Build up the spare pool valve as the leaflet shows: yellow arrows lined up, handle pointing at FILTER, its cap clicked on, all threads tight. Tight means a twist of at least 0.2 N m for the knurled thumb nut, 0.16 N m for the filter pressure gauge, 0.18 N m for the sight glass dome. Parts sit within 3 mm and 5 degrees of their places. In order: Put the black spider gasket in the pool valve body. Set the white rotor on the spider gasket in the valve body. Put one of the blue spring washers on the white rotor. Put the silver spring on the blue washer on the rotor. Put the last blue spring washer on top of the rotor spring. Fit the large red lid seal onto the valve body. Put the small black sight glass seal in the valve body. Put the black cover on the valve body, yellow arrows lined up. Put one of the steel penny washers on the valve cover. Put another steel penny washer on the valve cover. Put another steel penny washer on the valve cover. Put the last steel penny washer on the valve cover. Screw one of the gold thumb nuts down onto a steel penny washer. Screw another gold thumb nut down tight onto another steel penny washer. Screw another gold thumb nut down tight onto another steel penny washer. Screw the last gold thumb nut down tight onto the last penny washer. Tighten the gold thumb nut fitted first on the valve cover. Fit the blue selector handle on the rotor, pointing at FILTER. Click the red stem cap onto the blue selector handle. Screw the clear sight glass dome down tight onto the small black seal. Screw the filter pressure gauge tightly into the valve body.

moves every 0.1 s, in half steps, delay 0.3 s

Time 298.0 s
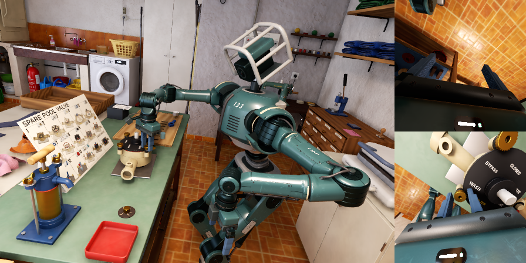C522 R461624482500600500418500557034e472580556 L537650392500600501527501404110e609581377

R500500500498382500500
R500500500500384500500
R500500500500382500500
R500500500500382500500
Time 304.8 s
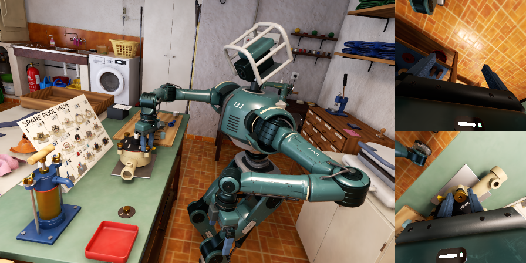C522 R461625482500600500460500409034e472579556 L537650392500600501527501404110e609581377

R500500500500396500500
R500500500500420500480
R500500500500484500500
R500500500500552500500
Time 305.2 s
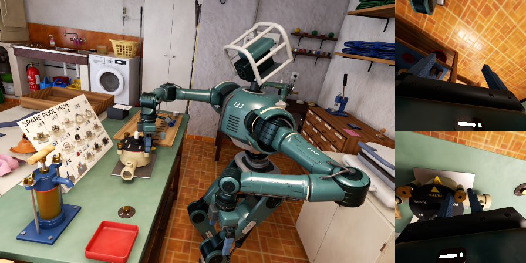C522 R461625482500600500543500410034e472579556 L537650392500600501527500404110e609581377

R500500500500594500500
R500500500500610500500
R500500500500616500500
R500500500500618500500
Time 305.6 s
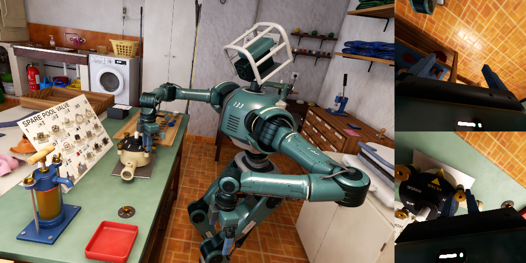C522 R461625482500600500557500418025e472579556 L537650392500600501527500404110e609581377

R500500500500618500500
R500500500500620500500
R500500500500618500500
R500500500500618500500
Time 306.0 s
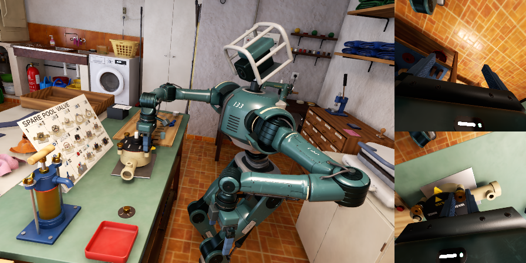C522 R461625482500600500478500402024e472579556 L537650392500600501527500404110e609581377

R500500500500618500500
R500500500500620500500
R500500500500620500500
R500500500500620500500
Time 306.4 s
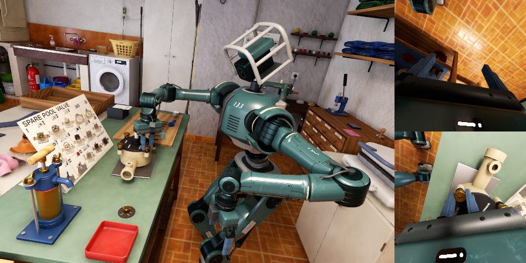C522 R461625482500600500412500453024e472580556 L537650392500600501527500404110e609581377

R500500500500618500500
R500500500500618500500
R500500500500620500500
R500500500500620500500
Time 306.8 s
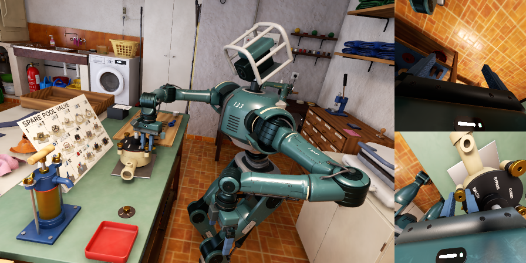C522 R461625482500600500411500545024e472581556 L537650392500600501527500404110e609581377

R500500500500622500500
R500500500500620500500
R500500500500608500500
R500500500500586500500
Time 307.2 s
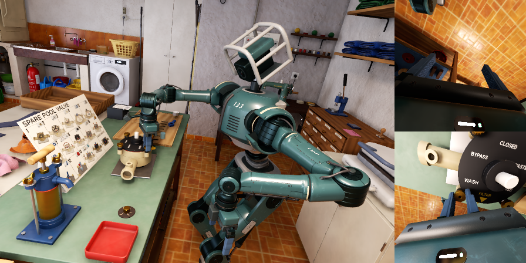C522 R461625482500600500465500594024e472581556 L537650392500600501527501404110e609581377

R500500500500550500500
R500500500500520500500
hold
hold
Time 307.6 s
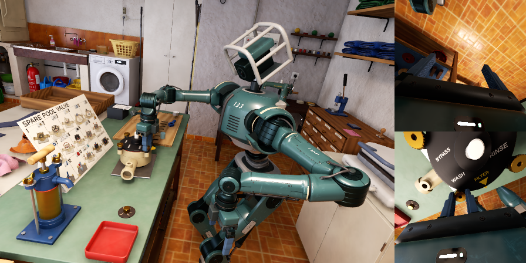C522 R461625482500600500539500592024e472582556 L537650392500600501527500404110e609581377

R500500500500528500500
R500500500500552500500
R500500500500564500500
R500500500500562500500
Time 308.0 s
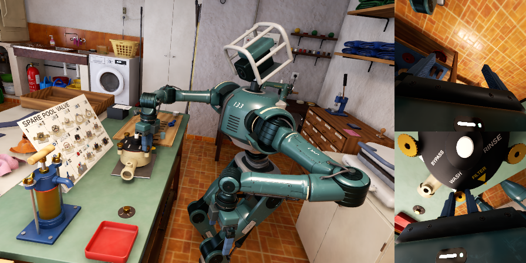C522 R461625482500600500546500589023e472582555 L537650392500600501527500404110e609581377

R500500500500540500500
R500500500500518500500
hold
hold
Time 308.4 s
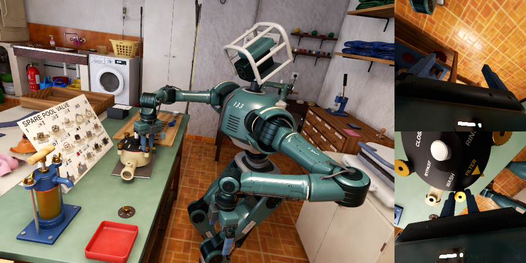C522 R461625482500600500579500562025e472583555 L537650392500600501527500404110e609581377

R500500500500526500500
R500500500500552500500
R500500500500564500500
R500500500500560500500
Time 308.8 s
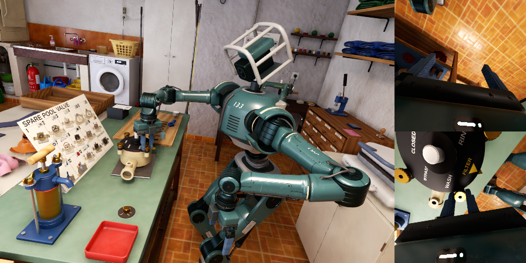C522 R461625482500600500581500559025e472583555 L537650392500600501527500404110e609581377

R500500500500538500500
hold
hold
hold
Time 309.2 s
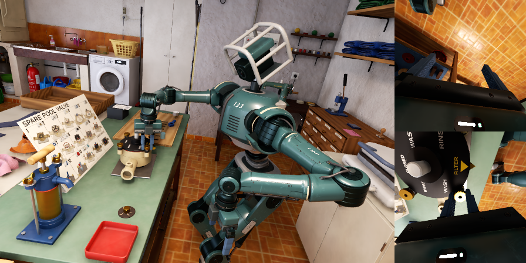C522 R461625482500600500598500519024e472583555 L537650392500600501527500404110e609581377

R500500500500500500512
hold
hold
hold
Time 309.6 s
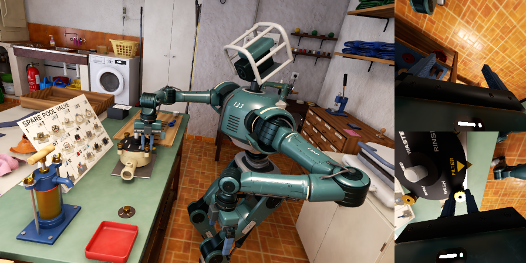C522 R461625482500600500599500517023e472583555 L537650392500600501527500404110e609581377

R500498500
R500490500
R500480500
R500470500500498500500
